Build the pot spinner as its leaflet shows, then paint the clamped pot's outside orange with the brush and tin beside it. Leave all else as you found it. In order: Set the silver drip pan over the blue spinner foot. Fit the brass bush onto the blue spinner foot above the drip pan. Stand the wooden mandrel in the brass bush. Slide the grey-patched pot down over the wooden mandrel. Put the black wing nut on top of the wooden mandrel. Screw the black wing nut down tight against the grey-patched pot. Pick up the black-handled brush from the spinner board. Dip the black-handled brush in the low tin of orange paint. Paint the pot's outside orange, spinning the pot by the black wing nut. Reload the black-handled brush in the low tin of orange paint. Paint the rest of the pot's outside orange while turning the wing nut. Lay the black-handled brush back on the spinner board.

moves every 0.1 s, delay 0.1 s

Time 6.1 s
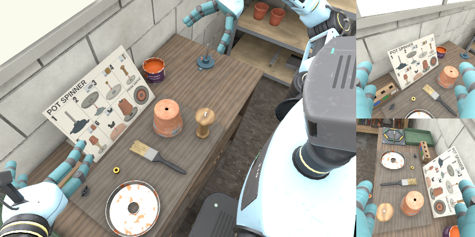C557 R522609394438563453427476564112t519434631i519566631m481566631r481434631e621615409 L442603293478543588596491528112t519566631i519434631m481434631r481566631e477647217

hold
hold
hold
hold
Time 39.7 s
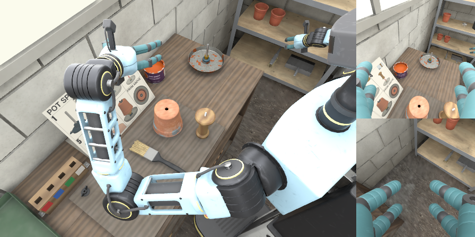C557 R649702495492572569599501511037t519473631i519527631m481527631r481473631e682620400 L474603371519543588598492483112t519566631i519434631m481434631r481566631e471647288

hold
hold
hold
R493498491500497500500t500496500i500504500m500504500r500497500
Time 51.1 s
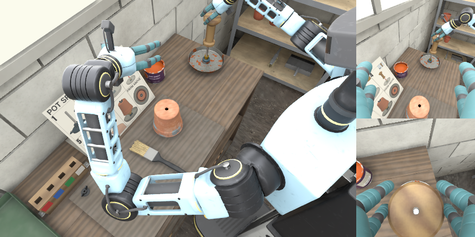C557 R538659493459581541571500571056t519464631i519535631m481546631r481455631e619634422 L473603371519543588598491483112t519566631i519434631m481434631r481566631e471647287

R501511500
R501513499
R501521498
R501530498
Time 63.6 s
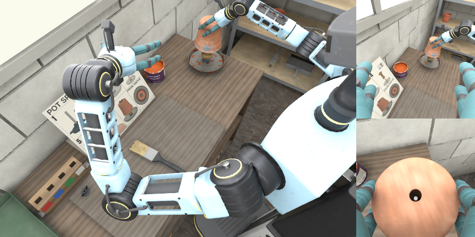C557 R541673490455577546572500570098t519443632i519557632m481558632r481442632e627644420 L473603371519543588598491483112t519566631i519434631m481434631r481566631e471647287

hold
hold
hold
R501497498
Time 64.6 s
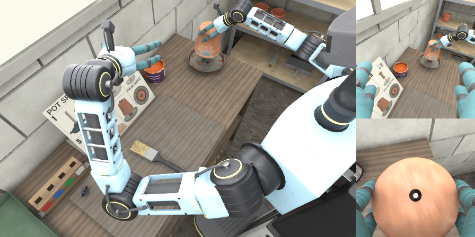C557 R541680490456577546572500570098t519443632i519557632m481558632r481442632e627646419 L473603371519543588598491483112t519566631i519434631m481434631r481566631e471647287

R501509498t499527502i501458500m501455500r501543500
R501507498
hold
hold
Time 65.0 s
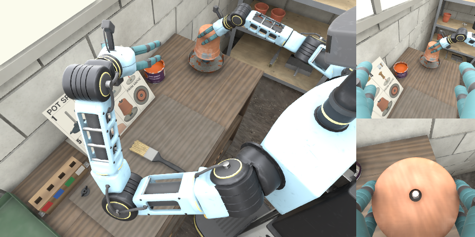C557 R541684490455577545572500570098t519443632i519557632m481558632r481442632e627648419 L473603371519543588598491483112t519566631i519434631m481434631r481566631e471647287

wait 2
R501499499t499520502i501469502m501466502r501532502
Rt500507501i500489502m500489502r500511502
Rt500499500i500501500m500501500r500499500
Rt500497500i500503500m500503500r500497500
Rt500495501i500504501m500503501r500496501
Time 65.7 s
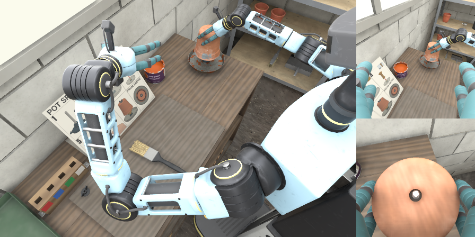C557 R541684490456577546572500570102t519442631i519559632m481560632r481441632e627648419 L473603371519543588598491483112t519566631i519434631m481434631r481566631e471647287

Rt500494500i500505500m500504500r500495500
Rt500495500i500504500
hold
Rm500501499r500499499
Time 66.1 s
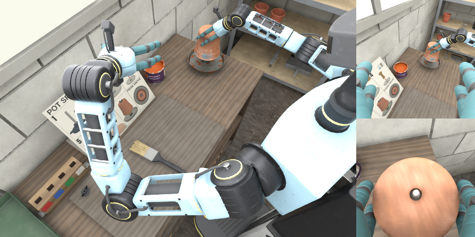C557 R541684490455577546572500570112t519434631i519565632m481565632r481435632e627648419 L473603371519543588598491483112t519566631i519434631m481434631r481566631e471647287

hold
hold
Rm500501500r500499500
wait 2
R503490498 L496508493497500501500t500488500i500512500m500512500r500488500
R505479496 L489518487494500503500
R507469493 L481533478490501505500t500489500i500511500m500511500r500489500
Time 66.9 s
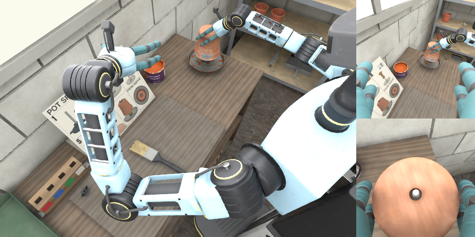C557 R541683490455577546572500570112t519434632i519566632m481566631r481434631e627648419 L473603370519544588598492483110t519563632i519437631m481437631r481564631e471647287

R510465490 L475543472487501506500t500489500i500511500m500511500r500489500
R518469485 L471550468484501507500t500489500i500511500m500511500r500489500e506509473
R528476480 L469553466483501507500t500489500i500511500m500511500r500489500e506504467
R540485473499501499500e546495496 L468554466482501507500t500489500i500510500m500510500r500490500e506499463
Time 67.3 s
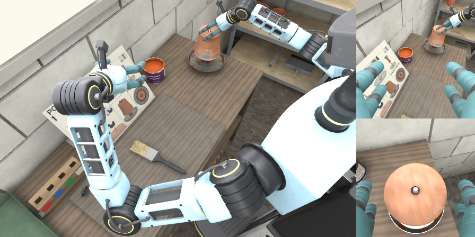C557 R544673487455577546572500570112t519434632i519566632m481566631r481434631e631645420 L465616362517555582598495483079t519547631i519451632m481451632r481549632e472650279

R550491467 L469554466482501508500t500489500i500511500m500511500r500489500e506497464
R556495463498501499500 L469554466482501508500t500489500i500511500m500511500r500489500e506492465
R559496461498501499500 L469554466482501508500t500488500i500511500m500511500r500489500e507491467
R559496461 L468554466482501508500t500488500i500512500m500512500r500488500
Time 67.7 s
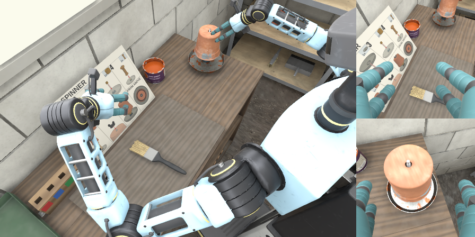C557 R558669478456577547573500569112t519434632i519566632m481566631r481434631e649643417 L454635351513571569598500482053t519533632i519464632m481464632r481536632e475650267

R559497461498501499500 L468554466482501508500t500487499i500512499m500512499r500488499
R558497461 L468554466482501508500t500494499i500513499m500513499r500487499
R558497461498501499500 L468554466482501508500t500494500i500508500m500508500r500492500
R557496461498501498500 L469555466482501508500t500496500i500505500m500505500r500495500
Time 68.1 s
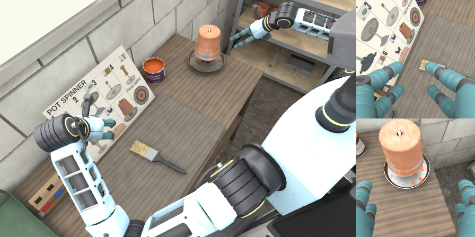C557 R577668465457577547574500568112t519434632i519566632m481566631r481434631e671632409 L443653340507584554598504480025t519519631i519478631m481478631r481522631e478649259

R555496462e534418452 L469555466483501508500t500499500
R546497468498501499500e522434455 L468555466483500508500t500494498i500510497m500510497r500490497
R535498476 L468555466483500508500t500499500i500503500m500503500r500497500
R521499486 L468555466482500508500t500495498i500508497m500508497r500492497
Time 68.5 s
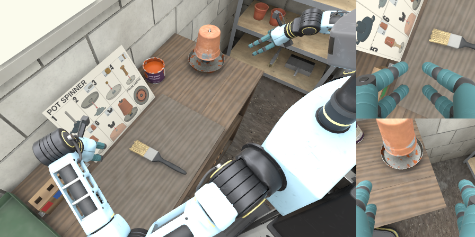C557 R595666453459578547574499567112t519434632i519566632m481566631r481434631e684606394 L433671329501593537597508477015t519515631i519484631m481484631r481516631e479648255

R511500493 L468554467482501508500t500502501i500498501m500498501r500502501
R505500498 L468554467482501508500e498499503
L470552469483501508500
L475544473486501508500
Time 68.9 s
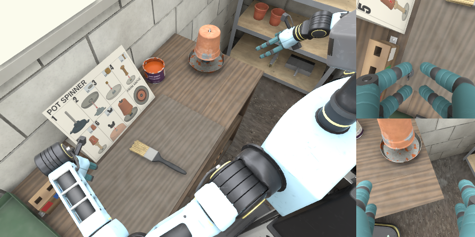C557 R600666450459579546575500566112t519434632i519566632m481566631r481434631e686600388 L422690317494598518596511475011t519514631i519487630m481487630r481513630e479647254

L481533479490501506500
L489519487494500504500
hold
hold
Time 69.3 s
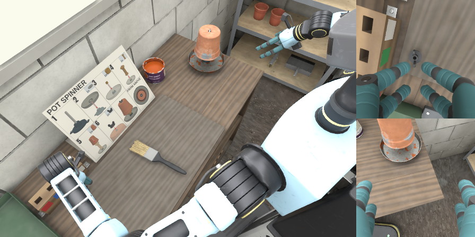C557 R600666450459579546575500566112t519434632i519566632m481566631r481434631e686600388 L414702309488599505595513472014t519515631i519485631m481485631r481515631e479648256

hold
hold
hold
hold
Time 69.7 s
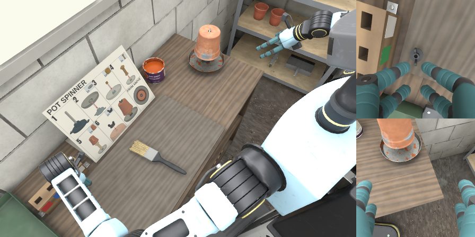C557 R600666450459579546575500566112t519434632i519566632m481566631r481434631e686600388 L414703309487599504595514472014t519515631i519485631m481485631r481515631e478648256

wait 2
L501509501500501501500
L501519503500502502500
L500528504500503502500
L499531503
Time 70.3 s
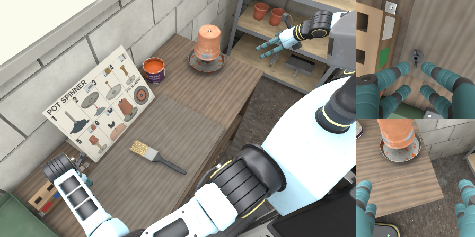C557 R600666450459579546575500566112t519434632i519566632m481566631r481434631e686600388 L414707310486599504595515471014t519515631i519485631m481485631r481515631e479649256

L498530503
L497530502e504515512
L497527501e504515512
L497524501
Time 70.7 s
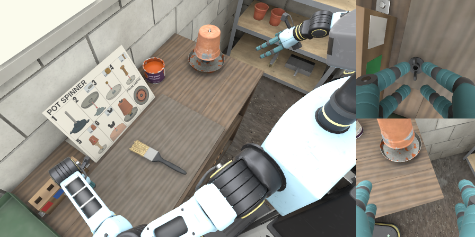C557 R600666450459579546575500566112t519434632i519566632m481566631r481434631e686600388 L413717311486599505594515470014t519515631i519485631m481485631r481515631e479653259

L499516500
hold
hold
L501500499
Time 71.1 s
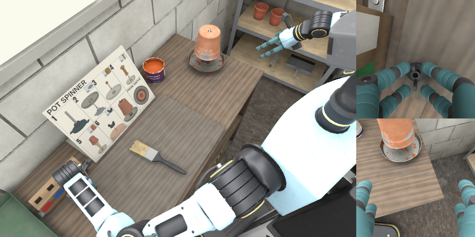C557 R600666450459579546575500566112t519434632i519566632m481566631r481434631e686600388 L412722311485599504594515469014t519515631i519485631m481485631r481515631e480656262

hold
hold
L499501500497500493500t500495500i500505500m500505500r500496500
L498501500495500486500
L498500501496500486500t500495500r500495500
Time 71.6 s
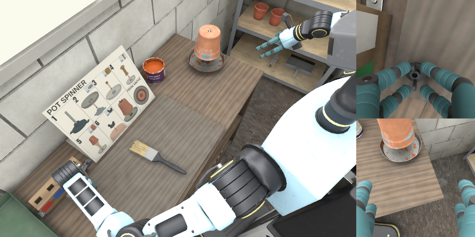C557 R600666450459579546575500566112t519434632i519566632m481566631r481434631e686600388 L412723311489599503594512469009t519513631i519487631m481487631r481513631e480656263

Lt500495500i500505500m500505500r500495500
Lt500495500i500505500m500505500r500495500
Lt500499500i500500501m500505500r500495500
Lt500495497i500508496m500507496r500493496
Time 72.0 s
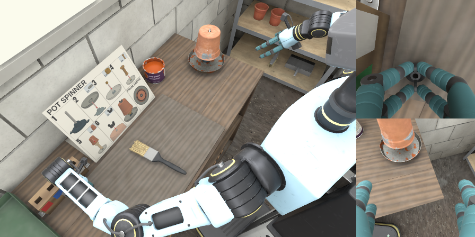C557 R600666450459579546575500566112t519434632i519566632m481566631r481434631e686600388 L412723311499600500595501469001t519508632i519490632m481491632r481509631e477656271

Lt500486492i500522487m500520488r500480488
L501495499t500479487i500532478m500531479r500469479
L503487499t500478487i500533477m500532478r500468478
L504476498
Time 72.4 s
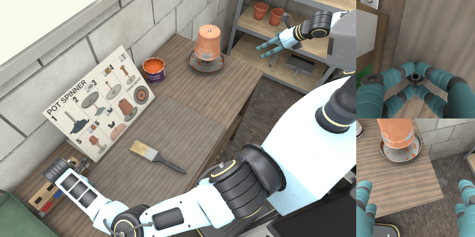C557 R600666450459579546575500566112t519434632i519566632m481566631r481434631e686600388 L412722311499600500595501469000t519506630i519492630m481493630r481507630e477656271

L506468497
L506465497
L506468497
L505476499
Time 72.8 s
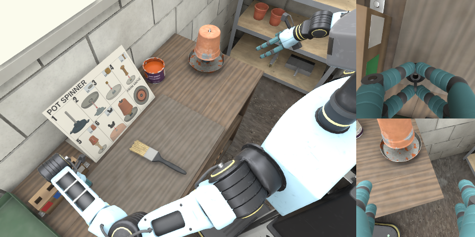C557 R600666450459579546575500566112t519434632i519566632m481566631r481434631e686600388 L413712310498600500595502469000t519506630i519492630m481493630r481507630e477653266

L503486499
hold
hold
hold
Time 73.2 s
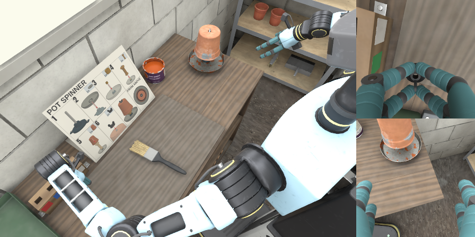C557 R600666450459579546575500566112t519434632i519566632m481566631r481434631e686600388 L414708310499600500595501469000t519506630i519492630m481493630r481507630e476650264

hold
B500497501
B501490504
B503483508
B504475511
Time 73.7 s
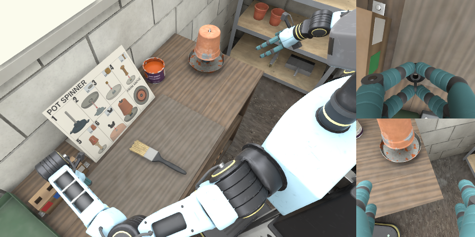C557 R600666451459579546574500567112t519434632i519566632m481566631r481434631e687600389 L415708310499600501595501470000t519506630i519492630m481493630r481507630e477650265

B504469513
B505462516
B506456519
B507450522
